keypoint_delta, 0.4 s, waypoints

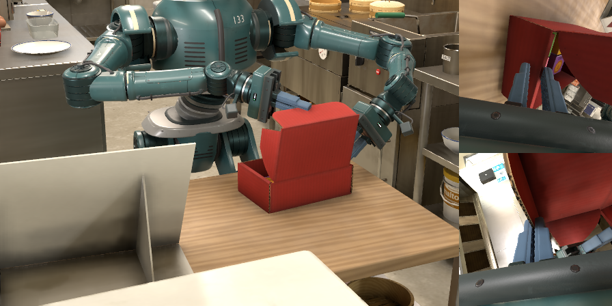R 159 469 1480, 88 20 -43, -11 97 21, 2. L 259 608 1556, -67 65 -37, -57 -76 -31, 17. Base. Camera 680, 0 36 93, 100 0 0

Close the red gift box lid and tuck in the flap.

R474506547502479499501507504 L499510499506509504502501502 B500500500
